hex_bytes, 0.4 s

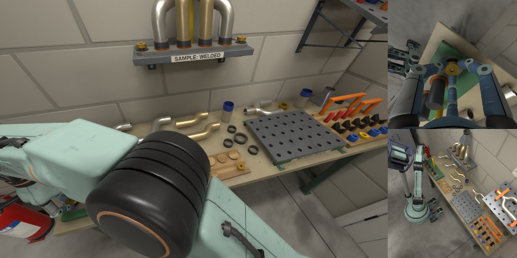R -373 453 154, -1 100 -1, -32 0 95, 22, tips 0 -19 147, 17 9 146, -17 10 146. Base. Head -14 45. Camera 1259, 0 70 71, 100 0 0

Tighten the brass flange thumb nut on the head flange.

7FB7FF7FE8017FF6BEC9A80068C8A999A8E58F06948F08DF800800800800800
